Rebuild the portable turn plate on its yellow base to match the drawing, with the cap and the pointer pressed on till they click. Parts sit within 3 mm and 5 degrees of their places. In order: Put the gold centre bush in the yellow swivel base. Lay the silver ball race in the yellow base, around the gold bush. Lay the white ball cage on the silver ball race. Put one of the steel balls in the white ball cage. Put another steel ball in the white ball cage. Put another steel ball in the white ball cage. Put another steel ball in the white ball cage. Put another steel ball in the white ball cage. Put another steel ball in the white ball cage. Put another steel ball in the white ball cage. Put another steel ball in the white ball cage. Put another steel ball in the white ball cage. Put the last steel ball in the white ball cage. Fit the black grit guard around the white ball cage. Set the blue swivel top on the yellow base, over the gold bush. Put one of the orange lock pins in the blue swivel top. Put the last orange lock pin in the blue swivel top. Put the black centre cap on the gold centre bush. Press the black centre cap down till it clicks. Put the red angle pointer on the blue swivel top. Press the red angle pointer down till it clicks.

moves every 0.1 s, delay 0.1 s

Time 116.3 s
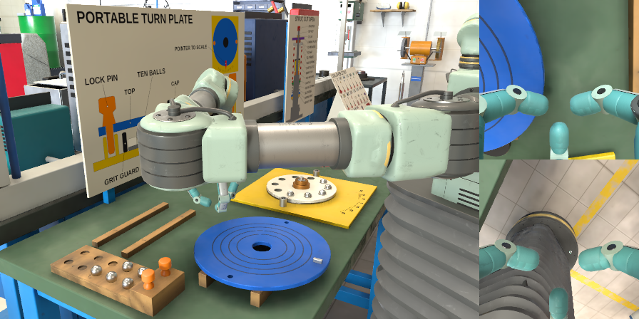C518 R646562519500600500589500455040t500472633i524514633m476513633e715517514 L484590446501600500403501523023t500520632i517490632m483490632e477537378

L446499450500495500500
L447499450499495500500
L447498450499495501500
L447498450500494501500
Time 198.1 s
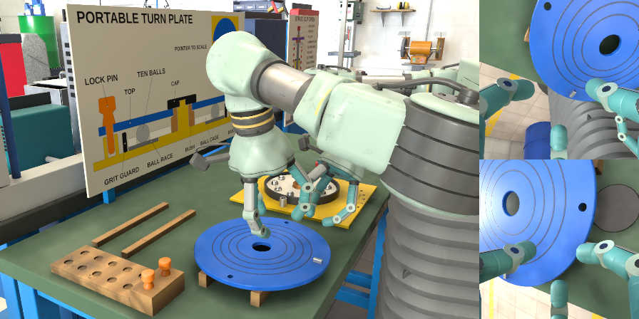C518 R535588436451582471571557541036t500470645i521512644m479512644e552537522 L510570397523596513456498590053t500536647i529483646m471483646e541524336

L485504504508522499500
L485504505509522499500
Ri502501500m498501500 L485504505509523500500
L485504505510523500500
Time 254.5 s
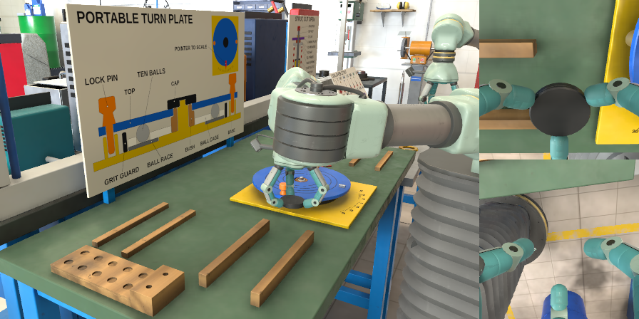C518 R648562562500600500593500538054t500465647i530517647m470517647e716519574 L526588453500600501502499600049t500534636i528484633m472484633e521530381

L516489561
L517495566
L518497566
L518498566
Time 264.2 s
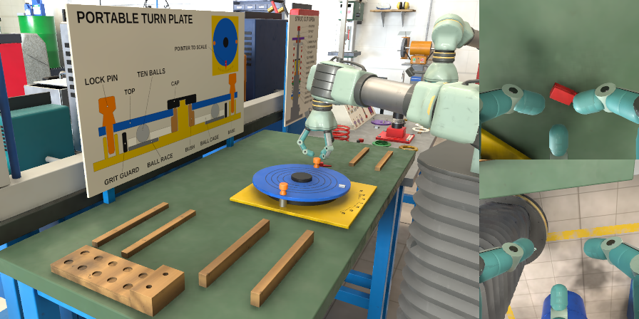C518 R649562562500600500593500538054t500465647i530517647m470517647e716519574 L561598557500600499569501572029t500523633i519488633m481488633e552530488

L500521499
L500512498501498500500
hold
L500501498
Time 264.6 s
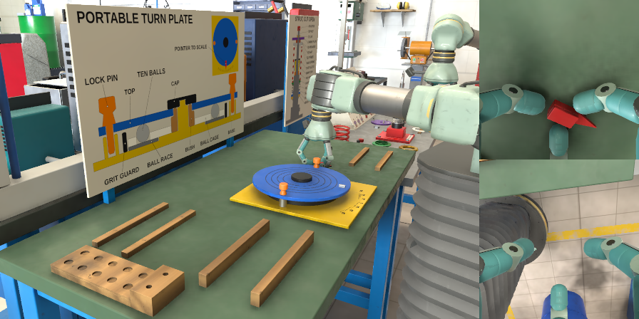C518 R649562562500600500593500538054t500465647i530517647m470517647e716519574 L561605558500600499565500576029t500522633i519488632m481488633e553535488

Lt500496500i497502500m503502500
Lt500495500i496503500m504503500
hold
Lt500496500i496503500m504502500
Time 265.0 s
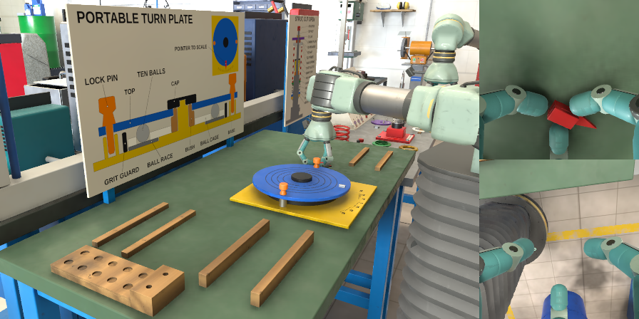C518 R649562562500600500593500538054t500465647i530517647m470517647e716519574 L561605558500600500565500576022t500518632i516490632m484490632e553536488

Li496502500m504502500
Lt500497500i496502500m504502500
Lt500501500i500500501m500501500
Lt500499499i498501498m502502498
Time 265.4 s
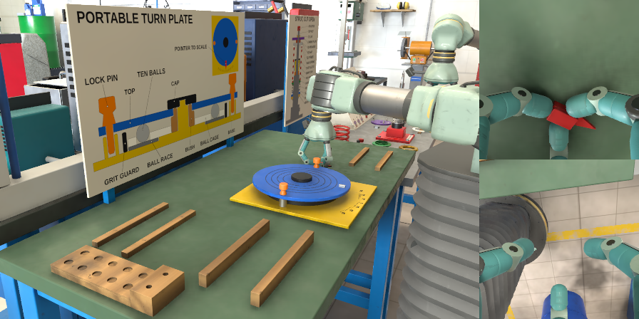C518 R649562562500600500593500538054t500465647i530517647m470517647e716519574 L561605558500600500565500576015t500516633i513492633m486492633e553536488

Lt500497497i495503496m505503496
Lt500497498i496502497
Lt500496498i496502498m505503497
hold
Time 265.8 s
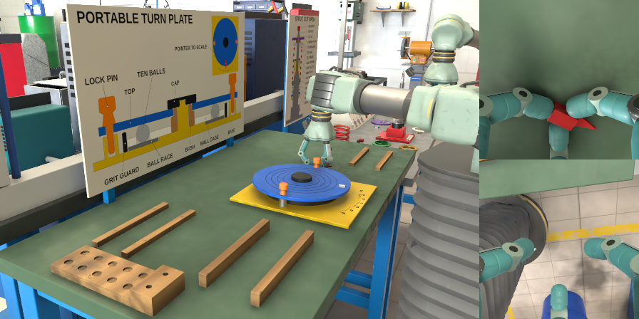C518 R649562562500600500593500538054t500465647i530517647m470517647e716519574 L561605558500600500565500576015t500516632i512493631m487492632e553536488

hold
L500495498
L500489498
L500479498t500497499i497502499m503504498
L501469498t500498499i499501499
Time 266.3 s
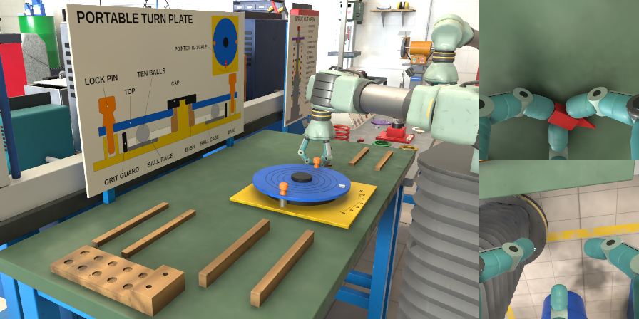C518 R649562562500600500593500538054t500465647i530517647m470517647e716519574 L561603558500600500565500576014t500516632i512493631m487492632e552534488

L501455497
L501446493m503503498e499471497
L500451477500503500500i499501500
L501464458500506500500
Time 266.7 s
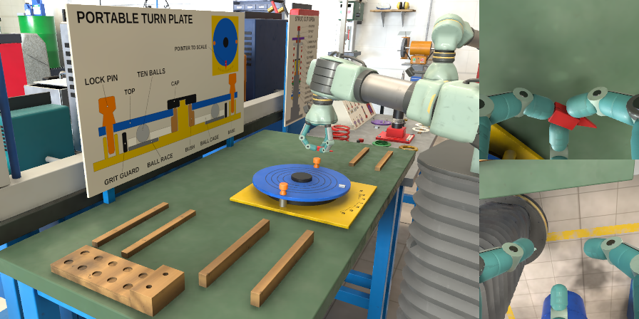C518 R649562562500600500593500538054t500465647i530517647m470517647e716519574 L561590557500600500565500576015t500516632i512493631m486492632e552527487

L500479441500508500500
L500489431499510500500t500497498i498501499
L501495426499510500500i497501498m504504497
L501498425499511500500t500496498i497502498
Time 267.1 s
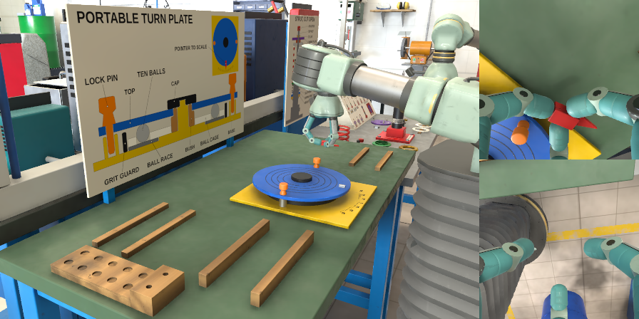C518 R649562562500600500593500538054t500465647i530517647m470517647e716519574 L561584539500600500572500570015t500516632i512493632m486492632e540521475

L501499424499511500500
L501500424499511499500
L501500424499511499500
L501500425500510499500
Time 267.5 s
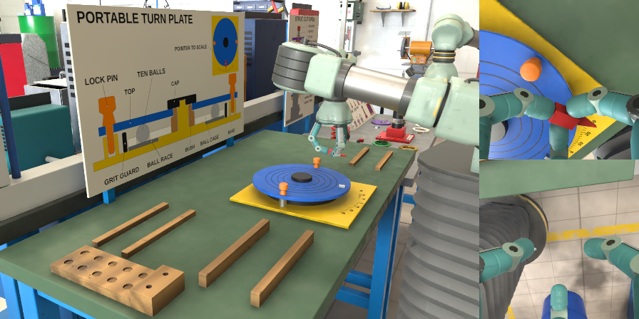C518 R649562562500600500593500538054t500465647i530517647m470517647e716519574 L561583516499600500580501561014t500516632i512494631m486492632e527519457

L501500429500510500500
L501500435499509500500
L501504449499507500500
L501508464499505499500
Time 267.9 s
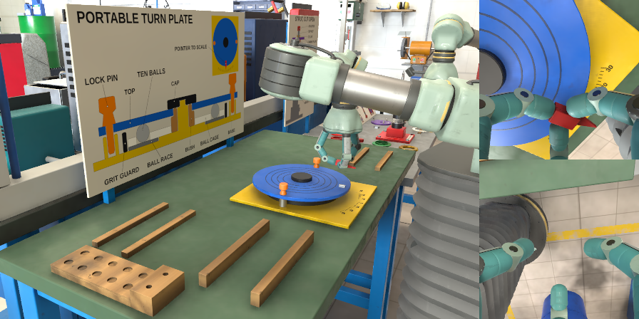C518 R649562562500600500593500538054t500465647i530517647m470517647e716519574 L561584494499600500586500552014t500516632i512494631m486492632e520519439

L501508479i499501500m504505497
Lt500497498i500500501m503504498
hold
hold
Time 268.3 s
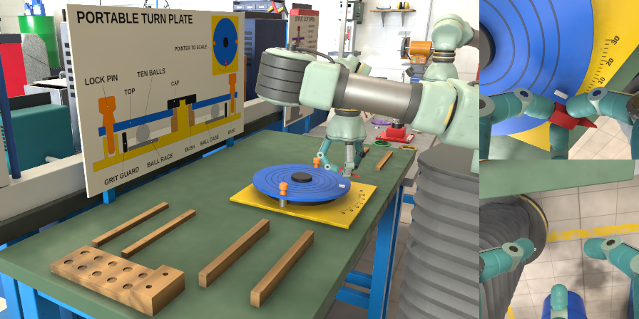C518 R649562562500600500593500538054t500465647i530517647m470517647e716519574 L561586487500600500587500549015t500516632i512493632m486492632e518520432

hold
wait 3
Li499501499m503504497
hold
hold
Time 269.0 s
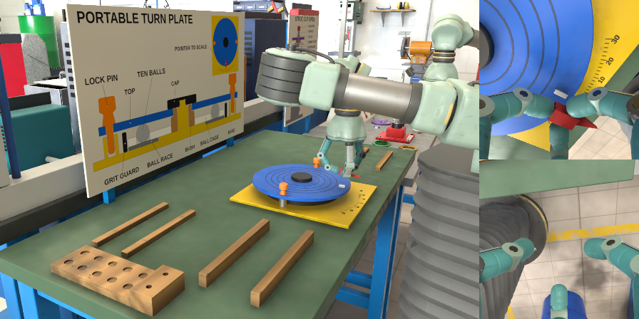C518 R649562562500600500593500538054t500465647i530517647m470517647e716519574 L561586487500600500587500549015t500516632i512493632m486492632e518520432

L501502499502500501500t500496497m504505497
L501504498504500502500
L500507497506500502500
L500509497506500502500
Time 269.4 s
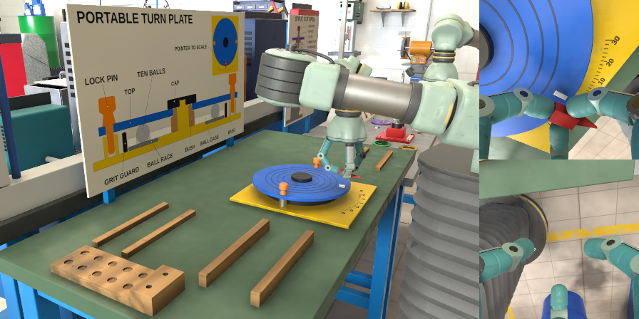C518 R649562562500600500593500538054t500465647i530517647m470517647e716519574 L561587487499600501587500549015t500516632i512493632m486492632e518521432

L500510497507500502500
L500510497507500502500
L500510497506500502500
L501509498505500501500i498501499m504505496
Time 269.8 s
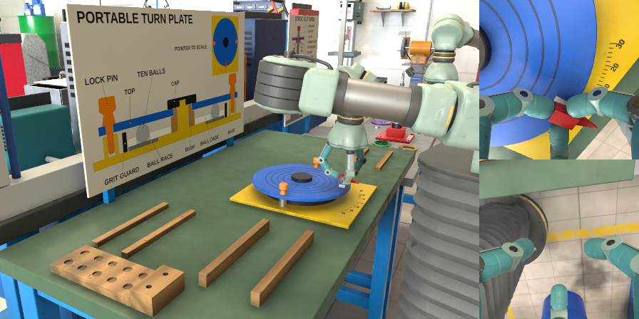C518 R649562562500600500593500538054t500465647i530517647m470517647e716519574 L561590487497600508587498549015t500516632i512493632m486492632e517524429

L501507498503500501500
L500505499
L499503501
L499501502
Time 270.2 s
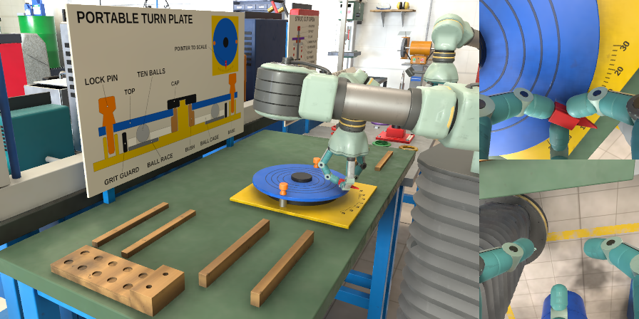C518 R649562562500600500593500538054t500465647i530517647m470517647e716519574 L561593487496599512587498549014t500516632i512493632m486492632e516526428

L499500504
L499500504499500500500
L499499503496500498500
L499499503492500496500
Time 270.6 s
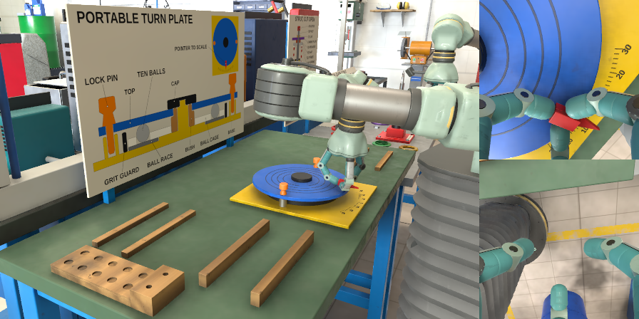C518 R649562562500600500593500538054t500465647i530517647m470517647e716519574 L561593488496599512587498549013t500515631i511493632m486493632e517526429

L500499502489500494500
L500499501489500494500
L500500500492500495500
L501500499
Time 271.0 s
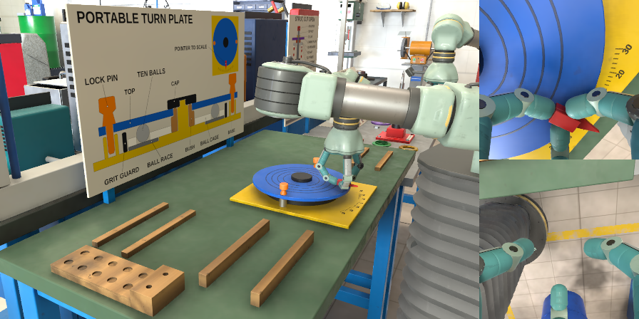C518 R649562562500600500593500538054t500465647i530517647m470517647e716519574 L560594488502600501587498549013t500515631i511493632m486493631e517526432

L501501498498500499500
L501501497
Lt500496499i499502499m505504498
hold
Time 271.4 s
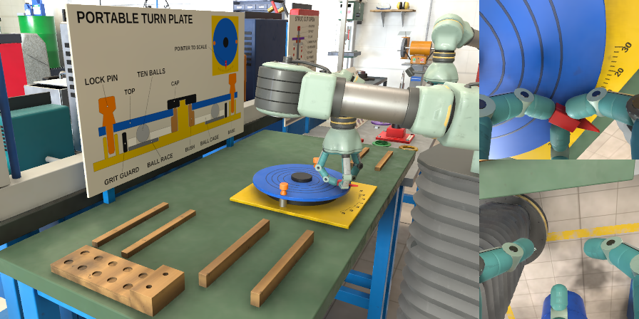C518 R649562562500600500593500538054t500465647i530517647m470517647e716519574 L561594488503600498587498549013t500515631i512493632m487493631e517526433

hold
hold
L501500498
L501501498t500497498i499501499m503503498
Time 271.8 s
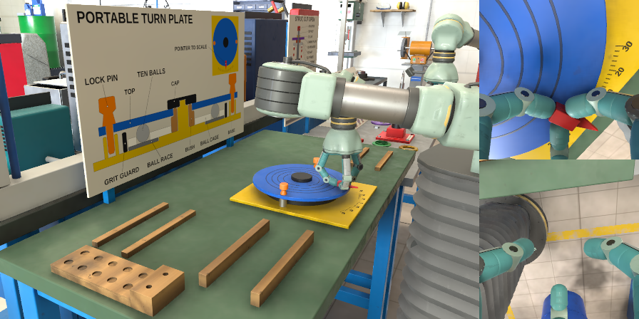C518 R649562562500600500593500538054t500465647i530517647m470517647e716519574 L561594488503600498587498549013t500515632i512494632m487493632e517526433

Lt500499499m501501499
Lt500501500i501500500m499500500
Lt500502500i502499500m498499500
Lt500503500i503498500m497499500
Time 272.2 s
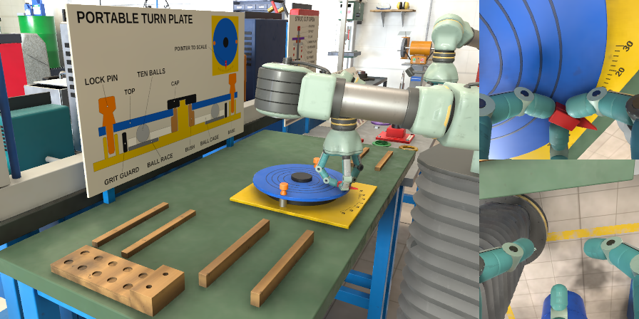C518 R649562562500600500593500538054t500465647i530517647m470517647e716519574 L561595488503600498587498549014t500516632i513494632m487492632e517526433

Lt500504500i504497500m496498500
Lt500507500i506496500m494497500
Lt500505500i505496501
Li505496501
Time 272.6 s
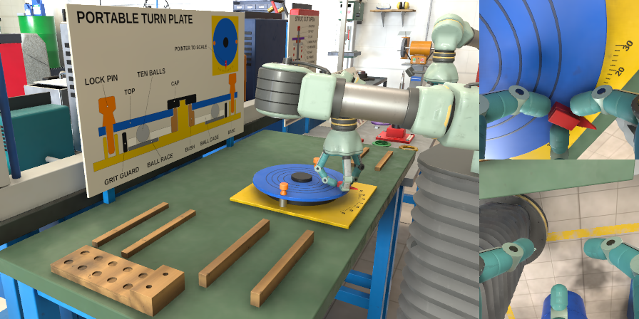C518 R649562562500600500593500538054t500465647i530517647m470517647e716519574 L561595487503600498587498549023t500521632i516491631m483490632e517526433

hold
L500498499i504497501
L500494499
L500489499i502498501
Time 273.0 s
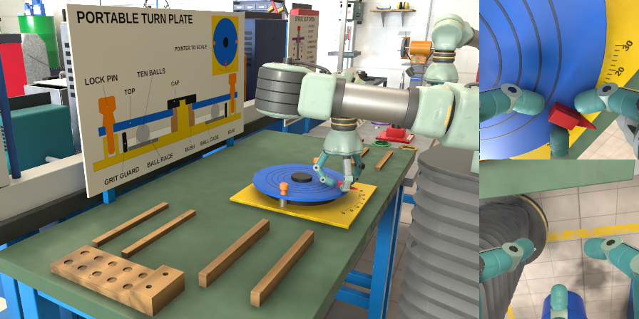C518 R649562562500600500593500538054t500465647i530517647m470517647e716519574 L561594487503600498587498549032t500524632i521488632m480489632e517526433

L500484499i500500501
L501483499i498501500
L501487499
hold
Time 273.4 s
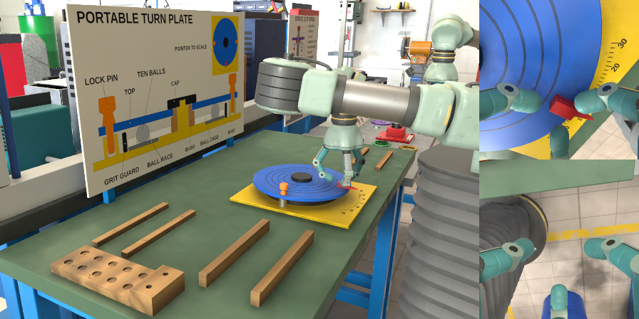C518 R649562562500600500593500538054t500465647i530517647m470517647e716519574 L561591487503600498587498549032t500524632i522487633m480489632e518524432

hold
hold
hold
L501499498500500501500t500492500i493505500m507504500
L502500497501500502500t500488500i490506500m510505500
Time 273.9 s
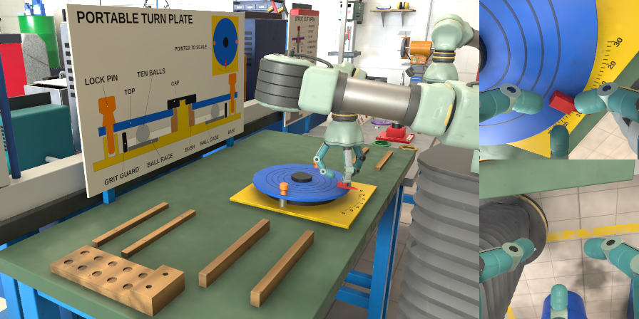C518 R649562562500600500593500538054t500465647i530517647m470517647e716519574 L561589488503600498587498549031t500524632i520488633m480489632e518523432

L503500497501500503500t500492500i493504500m507504500
L503500497502500503500t500500499i497502498m503501498
Lt500499500i497502500m502501500
L501500498t500501500i498501499m501501500
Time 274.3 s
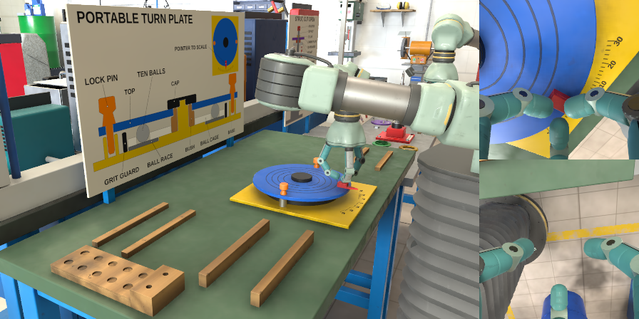C518 R649562562500600500593500538054t500465647i530517647m470517647e716519574 L562589487501600499587500549013t500515632i512493632m488493632e518523433

L500502498t500498499i496502498m504502499
L500504499t500501500i499500500m500500501
L500505499t500498499i498501499m502501499
L501506499t500498501i501500501m500500501
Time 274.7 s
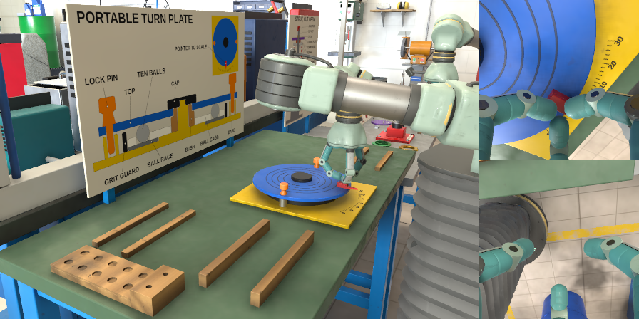C518 R649562562500600500593500538054t500465647i530517647m470517647e716519574 L562590487500600500587500549008t500514632i509494631m490494632e518523433

L501506499t500499500i499501500m501501499
L501507498t500498499i496502498m504502498
L500507498t500500501i500500501m501500500
L500509498t500498500i498501499m502501499
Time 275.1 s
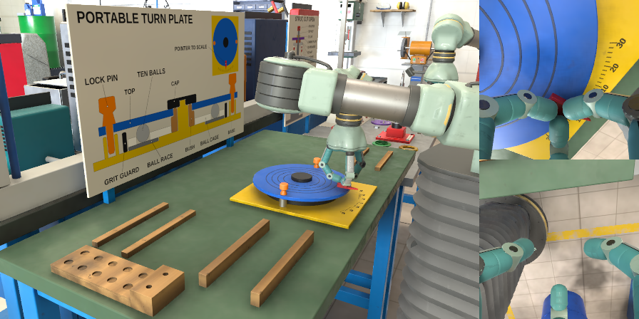C518 R649562562500600500593500538054t500465647i530517647m470517647e716519574 L562592487500600500587500549006t500512631i508495631m491495631e518524433

Lt500498500i498501499m503502499
hold
hold
L499499498
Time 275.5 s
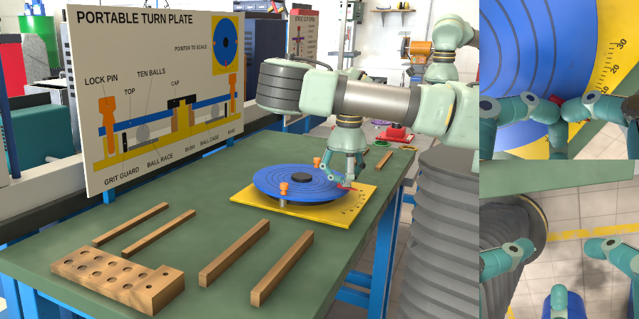C518 R649562562500600500593500538054t500465647i530517647m470517647e716519574 L562593487500600500587500549002t500511630i507496629m492495629e518525433

L499491498t500501501i501500501m500501501
L500481498t500504502i505497502m496498502
L500470498t500506503i507495503m493496503
L500459498t500505502
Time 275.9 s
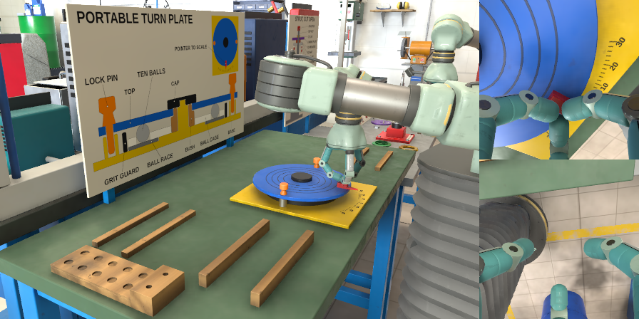C518 R648562562500600500593500538054t500465647i530517647m470517647e716519574 L562588487500600500587500549010t500514632i511494631m489494631e518522433

L498453495500499500500t500504501i505497501m495497501
L489454484500496500500t500511501i510494501m490494500
L478459470500492500500t500517502i516491503m484491503
L467470457500489500500t500518508i521488513m479488513
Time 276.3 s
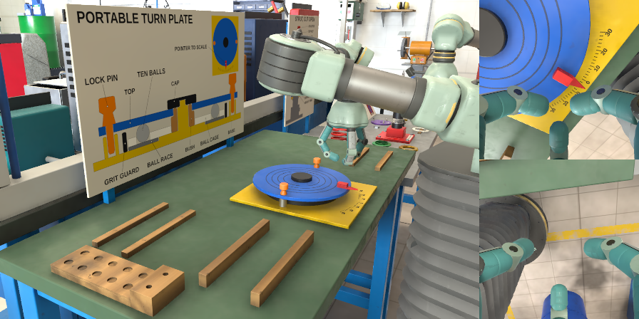C518 R649562562500600500593500538054t500465647i530517647m470517647e716519574 L559574483500600500585501552034t500526634i521487633m479488633e519513426

L461479450500487500500t500523512i523487513m477487513
L458485446500486500500t500519510i517490509m483490509
L458488445500486500500
L458489445499486500500
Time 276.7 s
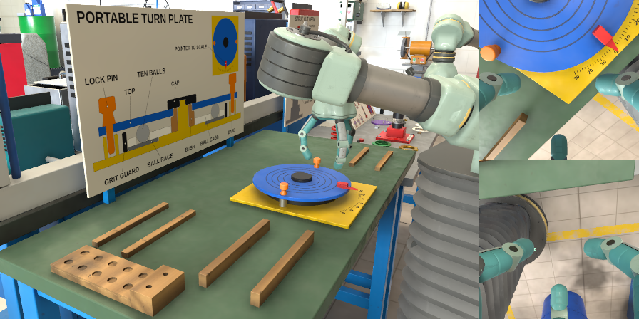C518 R649562562500600500593500538054t500465647i530517647m470517647e716519574 L547569470500600500578500563083t500549646i543475646m457475646e518513408

L458489445499486500500
L458489445499486500500t500502500
L458489446500486500500
L461490449500487500500
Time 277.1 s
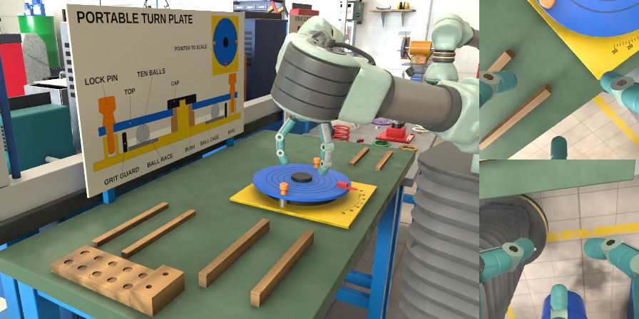C518 R649562562500600500593500538054t500465647i530517647m470517647e716519574 L533566452500600500567500574088t500552647i545474647m455474647e522516386

L465491455500488501500
L473492464499491501500
L480494474499493501500
L489495484
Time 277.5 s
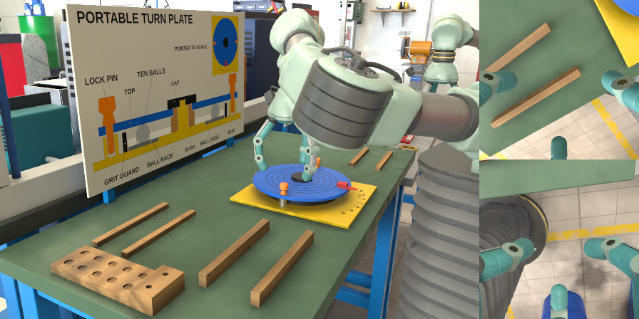C518 R648562562500600500593500538054t500465647i530517647m470517647e716519574 L521563438500600500557500582088t500553647i545474647m455474647e528521369

L495497492
hold
hold
hold
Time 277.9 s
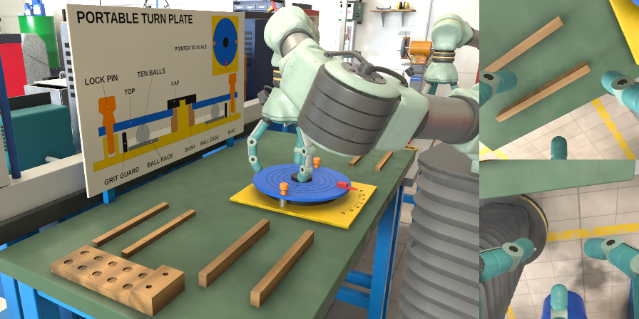C518 R648562562500600500593500538054t500465647i530517647m470517647e716519574 L520563436500600500555500583088t500553647i545474647m455474647e528522368

hold
hold
hold
L501498500
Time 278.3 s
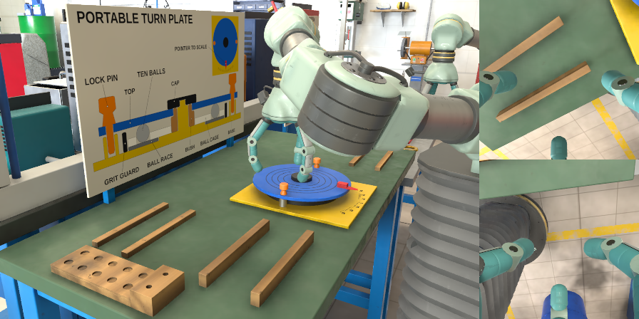C518 R648562562500600500593500538054t500465647i530517647m470517647e716519574 L520563436500600500555500583088t500553647i545474647m455474647e528522368

hold
hold
